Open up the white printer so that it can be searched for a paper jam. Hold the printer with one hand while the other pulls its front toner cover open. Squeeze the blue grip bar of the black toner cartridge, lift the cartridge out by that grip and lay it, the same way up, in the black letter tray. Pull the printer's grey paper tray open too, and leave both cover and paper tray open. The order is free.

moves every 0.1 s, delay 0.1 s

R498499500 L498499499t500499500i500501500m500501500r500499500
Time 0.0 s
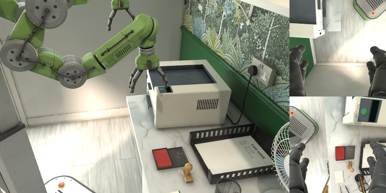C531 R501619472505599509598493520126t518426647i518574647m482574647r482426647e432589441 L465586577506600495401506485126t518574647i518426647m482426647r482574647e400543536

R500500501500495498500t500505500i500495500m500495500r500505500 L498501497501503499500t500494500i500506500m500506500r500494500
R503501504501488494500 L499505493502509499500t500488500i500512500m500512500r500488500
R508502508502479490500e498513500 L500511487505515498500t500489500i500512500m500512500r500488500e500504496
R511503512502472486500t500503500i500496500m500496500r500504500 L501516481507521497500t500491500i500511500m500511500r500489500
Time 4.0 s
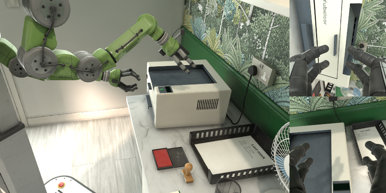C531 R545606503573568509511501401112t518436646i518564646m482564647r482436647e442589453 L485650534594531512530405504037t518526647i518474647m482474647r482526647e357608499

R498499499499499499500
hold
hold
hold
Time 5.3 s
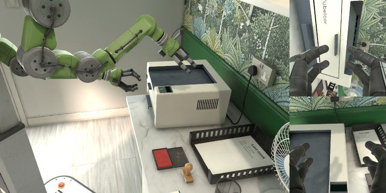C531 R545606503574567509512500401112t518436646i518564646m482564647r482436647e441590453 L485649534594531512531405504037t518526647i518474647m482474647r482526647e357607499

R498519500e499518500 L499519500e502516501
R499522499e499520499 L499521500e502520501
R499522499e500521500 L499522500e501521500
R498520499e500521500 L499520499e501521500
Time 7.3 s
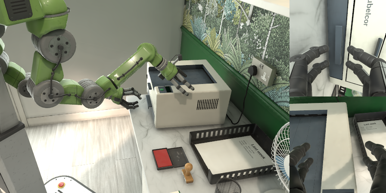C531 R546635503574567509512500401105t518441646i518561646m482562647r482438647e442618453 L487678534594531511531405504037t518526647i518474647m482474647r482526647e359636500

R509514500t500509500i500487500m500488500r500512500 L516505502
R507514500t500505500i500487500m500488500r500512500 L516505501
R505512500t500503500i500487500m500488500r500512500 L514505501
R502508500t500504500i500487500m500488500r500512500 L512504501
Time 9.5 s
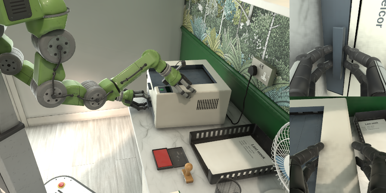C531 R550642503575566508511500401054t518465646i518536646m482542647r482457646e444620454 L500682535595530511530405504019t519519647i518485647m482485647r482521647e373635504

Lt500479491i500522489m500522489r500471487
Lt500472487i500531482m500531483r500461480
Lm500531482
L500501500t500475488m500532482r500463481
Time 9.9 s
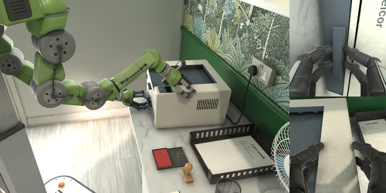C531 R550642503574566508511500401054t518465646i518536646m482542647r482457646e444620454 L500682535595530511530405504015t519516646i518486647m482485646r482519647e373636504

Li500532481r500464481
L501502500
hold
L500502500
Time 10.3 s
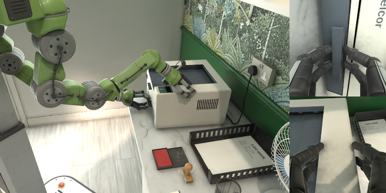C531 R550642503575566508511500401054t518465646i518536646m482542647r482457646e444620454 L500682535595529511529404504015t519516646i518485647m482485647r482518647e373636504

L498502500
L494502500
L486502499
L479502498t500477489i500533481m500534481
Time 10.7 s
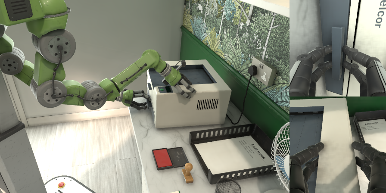C531 R550642503574566508511500401054t518465646i518536646m482542647r482457646e444620453 L499682535595529511528404504014t519515646i518485647m482485647r482518647e370637503

L471502497
L467502497
L463503497t500480491i500534480m500535480r500468484
L463503497500501504500
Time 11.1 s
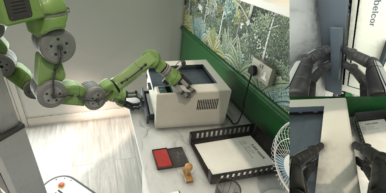C531 R550642503575566508511500401054t518465646i518536646m482542647r482457646e444620453 L487681534595528511528404504013t519513645i518484647m482484647r482516645e357639499

L462503497
L462503497500500505500
L462503497499500505500
L462503497499500505500
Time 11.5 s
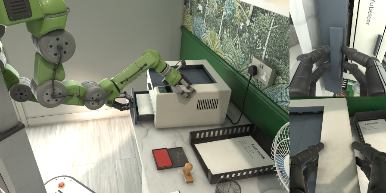C531 R550642503574566508511500401054t518465646i518536646m482542647r482457646e444620454 L472681532595530511529404503013t519513645i518484647m482484648r482516646e344639494

L462503497499500506500
L462503497
L462503498500500506500t500481491i500535478m500536478r500469484
L461503498500500506500
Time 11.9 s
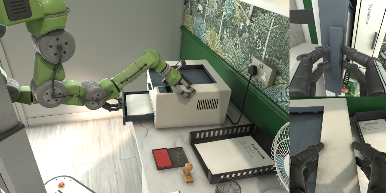C531 R550642503575566508511500401054t518465646i518536646m482542647r482457646e444620454 L456681530594532511531405504014t519513645i518483648m482483648r482516645e331637487

L461503498499500507500
L461503498499500507500
L463503498499500507500t500482492i500537478r500470486
L467503499
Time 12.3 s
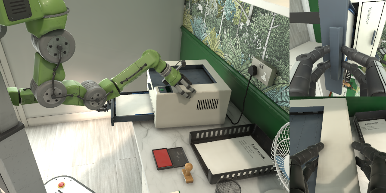C531 R550642503575566508511500401054t518465646i518536647m482541647r482457646e444620454 L441681528593535511535406504014t519513645i518482648m482482648r482516645e322634479

L475503500499500506500
L484503501
L492503501
hold
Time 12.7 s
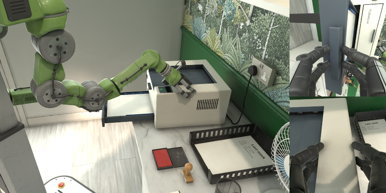C531 R550642502575566508511500401054t518465646i518535647m482541647r482457646e444620454 L432681527593536510536407504015t518513645i518482648m482482648r482516645e319632474

hold
Lt500487495i500530484m500530484r500477491
L498503502t500496499i500511496m500511496r500492498
Lt500501500i500499500m500499500r500501500
Lt500501500i500499500m500499500r500501500
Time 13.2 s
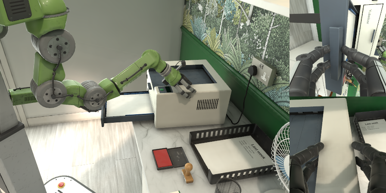C531 R550642503575566508511500401054t519465646i518536647m482541647r482457646e444620454 L432681527592537510536407504016t518513645i518482649m482482649r482516646e319632474

L499503502t500502500i500498500m500498500r500501500
Li500498500m500498500r500501500
L500502502500500502500t500504500i500494499m500494499r500504500
Lt500506500i500496498m500496498r500505500
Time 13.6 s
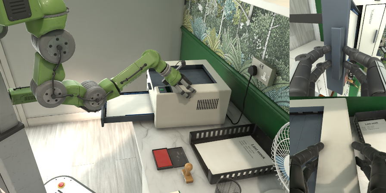C531 R550642503575566508511500401054t519465646i518536647m482541647r482457646e444620454 L432681527591539510539408504022t518517646i518479649m482479649r482520646e319632474

Lt500507500i500498498m500498498r500506500
Lt500507501r500506500
Lt500506502i500501500m500501500r500502501
Lt500501501r500498500
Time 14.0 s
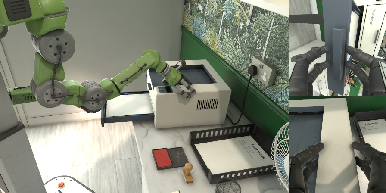C531 R550642503575566508511500401054t519465646i518536647m482541647r482457646e444620454 L432682527591540510540408504032t518525646i518477647m482477647r482526646e319632474

L500499500t500497500r500496500
L497498499500500503500
L495495499499500506500r500498500
L494490499498500511500
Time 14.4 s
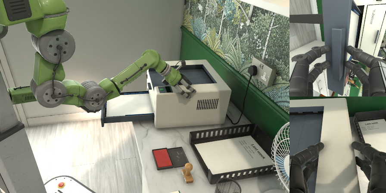C531 R550642503575566508511500401054t519465646i518536647m482541647r482457646e444620454 L431681527590543510543410504030t518523647i518477647m482477647r482523646e318630474

L495484500498500514500e499490502
L497478501499500512500e499495503
L501473502500500508500e501499504
L508469503498503501500e508500505
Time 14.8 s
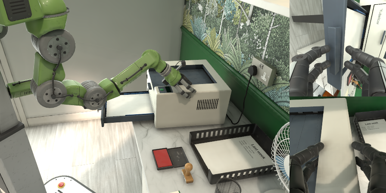C531 R550642503575566508511500401054t519465646i518536647m482541647r482457646e444620454 L429675527582557509556418506030t518523646i518477647m482477647r482522646e318628475

L515467505497505496500
L516472506495508490500
L515480506494510487500
L514485507494510484500
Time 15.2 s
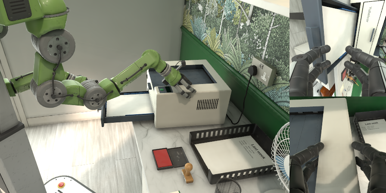C531 R550642503575566508511500401054t519465646i518536647m482541647r482457646e444620454 L435663529586550500550414506030t518523646i518477647m482477647r482522646e325629478

L514489507494509482500
L515492506494508481500
L518494505495507481500
L522495505496505481500
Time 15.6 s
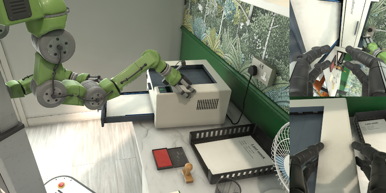C531 R550642503575566508511500401054t519465646i518536647m482541647r482457646e444620454 L441658531595527485528404508030t518523646i518477647m482477647r482522646e332634483

L526497505497503481500
L534498504498501481500
L543500503499498482500
L550500502501493487500
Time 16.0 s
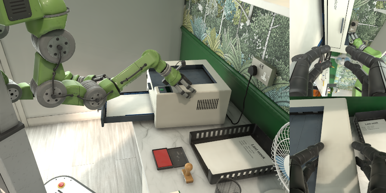C531 R550642503575566508511500401054t519465646i518536647m482541647r482457646e444620454 L454656533598500481502401511030t518523646i518477647m482477647r482522646e341639493

L554500500502489494500
L553499498504487503500
L549498497505486510500
Ri500475494m500475496r500527496 L542496498505486514500
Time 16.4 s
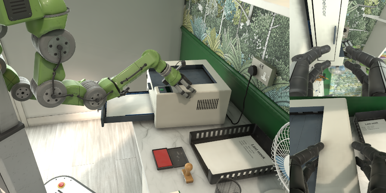C531 R550642503575566508511500401054t519465646i518536647m482541647r482457646e444620454 L476655534600495495496400506030t518523646i518477647m482477647r482522646e351639498

L535495499505487514500
L530497501503491510500
L527500501502495505500
L524502502
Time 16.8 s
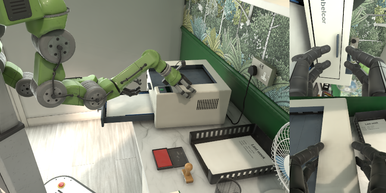C531 R550642503575566508511500401054t519465646i518536647m482541647r482457646e444620454 L490655534599511510511401502030t518523646i518477647m482477647r482522646e360633500

L520502502
L516502502500500499500
L513502501
L510501501
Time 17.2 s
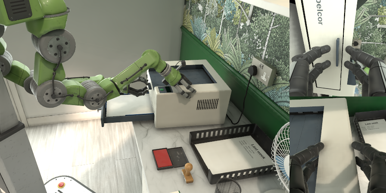C531 R550642503575566508511500401054t519465646i518536647m482541647r482457646e444620454 L499656535599510511510401501030t518523646i518477647m482477647r482522646e367633502

L506501501
L502501501
hold
L502500500500500500500
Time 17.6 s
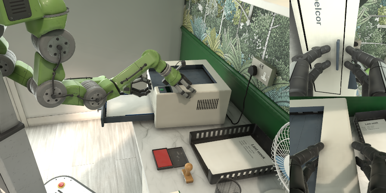C531 R550642503575566508511500401054t519465646i518536647m482541647r482457646e444620454 L500656535599510511510401501029t518523646i518477647m482477647r482522646e368633503

hold
Lt500500501
Lt500499501i500503500m500504500r500498501
Lt500496501i500506500m500506500r500496501
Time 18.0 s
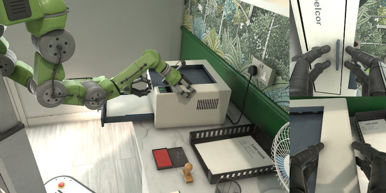C531 R550642503575566508511500401054t519465646i518536647m482541647r482457646e444620454 L501656535599510511510400501029t518522646i518477647m482477647r482522646e368634502

Lt500496500r500495500
L502501501t500495500i500506500m500506500r500494500
Lt500495500i500506500m500506500r500494500
Lt500495500i500506500m500506500r500494500
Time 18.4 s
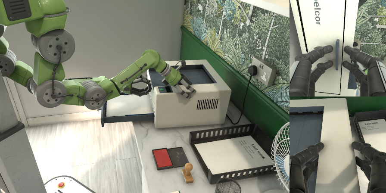C531 R550642503575566508511500401054t519465646i518536647m482541647r482457646e444620454 L501656535599509511509400501018t518518646i518484647m482484647r482517647e368634503

Lt500495500i500506499m500506499r500494499
Lt500495500i500506500m500506500r500494500
Lt500496500i500505500m500506500r500495500
Lt500496500i500501500m500501500r500495500
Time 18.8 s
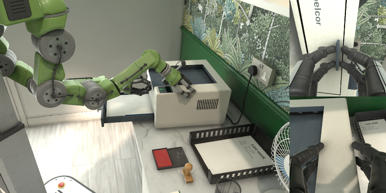C531 R550642503575566508511500401054t519465646i518536647m482541647r482457646e444620454 L501656535599510511510400501006t518512646i518490647m482490647r482510647e368634503

Lt500496500i500500499r500500499
Lt500495500
L501500500t500493497i500515494m500516494r500487495
Lt500485492i500527486m500528485r500476488
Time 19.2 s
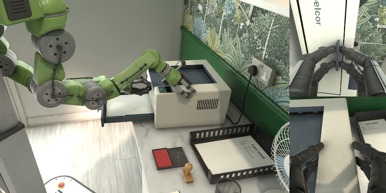C531 R550642503575566508511500401054t519465646i518536647m482541647r482457646e444620454 L501656535599510511510400501004t518509647i518490647m482490647r482510646e368633503

Lt500478486i500535478m500536477r500467480
Li500533479m500534478r500468480
Li500533480r500469481
hold
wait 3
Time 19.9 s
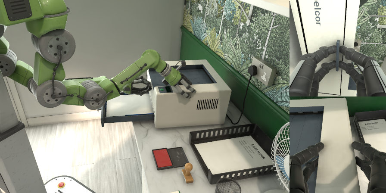C531 R550642503574566508511500401054t519465646i518536647m482542647r482457646e444620454 L501656535599510511510400501001t518509646i518492646m482492647r482508646e368634503

L497501500500500499500
L495501499500500498500
L491503499501500496500
L488504499501500495500
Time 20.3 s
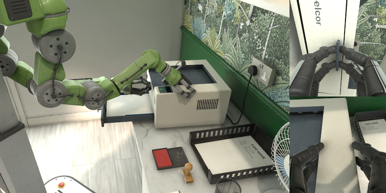C531 R550642503574566508511500401054t519465646i518536647m482542647r482457646e444620453 L500656535599506511506400501002t518510646i518492646m482492647r482508646e367636502

L486506498501500495500
L486507498500500495500
L487509498500500495500
L488510499500500495500i500534478m500535477r500471482
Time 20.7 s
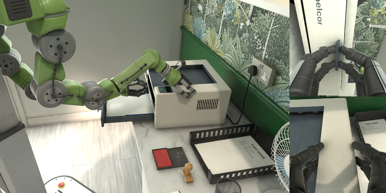C531 R550642503574566508511500401054t519465646i518536647m482541647r482457646e444620453 L495658535599497511498400500003t518510646i518491647m482491648r482507646e363641501

L489511499500501496500
L490511499500501497500
L495508499500501501500r500472483
L499504500499501504500
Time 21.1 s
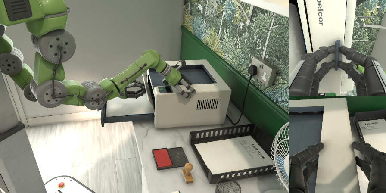C531 R550642503574566508511500401054t519465646i518536647m482541647r482457646e444620454 L493659534599491511491400498004t518510645i518490648m482491648r482506646e362642501

hold
Le497504499
Li500536476m500536476r500473484
hold
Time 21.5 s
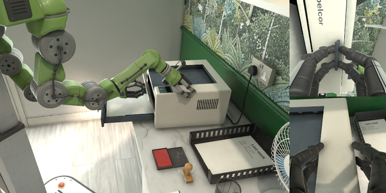C531 R550642503575566508511500401054t519465646i518536647m482541647r482457646e444621454 L494658535599493511493400499004t518510645i518490648m482491648r482506646e362643501

L499500501500500500500
hold
hold
L498500500t500478488m500537475
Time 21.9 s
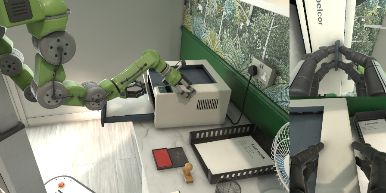C531 R550642503574566508511500401054t519465646i518536647m482541647r482457646e444621454 L494658535599492512492400498004t518510645i518490648m482491648r482506645e362643501

hold
Lt500485493i500525486m500526486r500482491
Lt500496499i500506498m500507498r500495499
Lt500501500i500499500m500499500r500501500
Lt500502500i500499500m500499500r500501500
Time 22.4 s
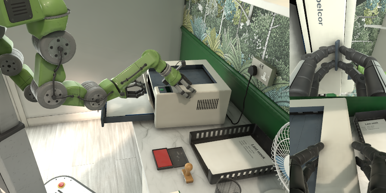C531 R550642503574566508511500401054t519465646i518536647m482541647r482457646e444621454 L494658535599492512492400499005t518510646i518489648m482490649r482507646e362643501

Lt500503500i500499499m500499499r500502499
Lt500503500i500499499m500499499r500502499
Lt500507500i500492499m500492498r500509500
L499500500t500513501i500485498m500485498r500515501
